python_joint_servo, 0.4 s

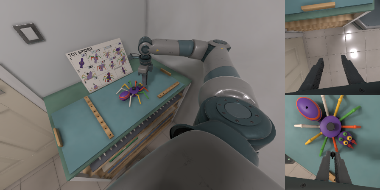R joints 80 67 -79 118 -93 93 17, 505 -387 909, 0 -1 -100, 56 -83 1, 13. L joints 83 65 -80 118 89 -94 -33, 511 363 928, 0 -1 -100, -100 -6 0, 50. Torso joints 666. Base. Head -39 49. Camera 115 -49 1388, 51 -41 -76, -63 -78 0
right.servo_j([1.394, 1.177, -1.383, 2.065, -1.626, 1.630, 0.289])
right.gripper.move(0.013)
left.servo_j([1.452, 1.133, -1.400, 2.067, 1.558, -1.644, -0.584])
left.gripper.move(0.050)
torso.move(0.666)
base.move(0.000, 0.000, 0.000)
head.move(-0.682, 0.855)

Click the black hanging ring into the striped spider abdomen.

right.servo_j([1.437, 0.924, -1.415, 2.027, -1.628, 1.647, 0.897])
right.gripper.move(0.000)
left.servo_j([1.459, 1.134, -1.396, 2.068, 1.566, -1.651, -0.583])
torso.move(0.662)
head.move(-0.679, 0.856)
